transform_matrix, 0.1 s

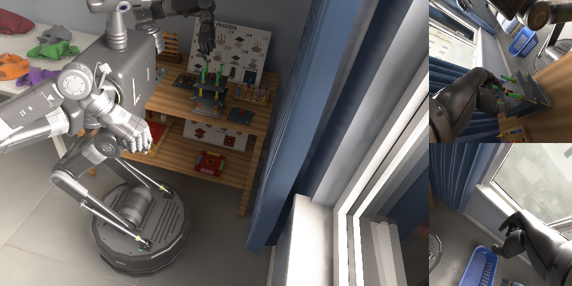R 206 -336 1161, 1 0 -100, 100 8 1, 23, tips 15 20 125, 15 73 125, 7 44 74, -10 40 66, -22 39 59. L 202 433 1025, 26 -5 -96, -6 100 -7, 26, tips 15 -18 125, 15 -75 126, 7 -44 73, -10 -41 63, -22 -40 57. Base. Camera 500 -852 1757, -12 70 -70, 97 24 8
right matrix: -0.084 0.996 0.006 0.206 0.996 0.085 -0.004 -0.336 -0.005 0.006 -1.000 1.161; gripper: 0.023; thumb: 0.015 0.020 0.125; index: 0.015 0.073 0.125; middle: 0.007 0.044 0.074; ring: -0.010 0.040 0.066; little: -0.022 0.039 0.059
left matrix: -0.964 -0.062 0.259 0.202 -0.078 0.996 -0.051 0.433 -0.255 -0.069 -0.964 1.025; gripper: 0.026; thumb: 0.015 -0.018 0.125; index: 0.015 -0.075 0.126; middle: 0.007 -0.044 0.073; ring: -0.010 -0.041 0.063; little: -0.022 -0.040 0.057
base: 0.000 0.000 0.000

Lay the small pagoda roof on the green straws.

right matrix: -0.085 0.996 0.006 0.206 0.996 0.085 -0.003 -0.335 -0.004 0.005 -1.000 1.161; index: 0.015 0.074 0.125; little: -0.021 0.039 0.059
left matrix: -0.974 -0.101 0.203 0.167 -0.110 0.993 -0.036 0.470 -0.198 -0.057 -0.979 1.004; gripper: 0.025; thumb: 0.015 -0.019 0.125; middle: 0.007 -0.044 0.074; ring: -0.010 -0.042 0.064; little: -0.021 -0.040 0.059
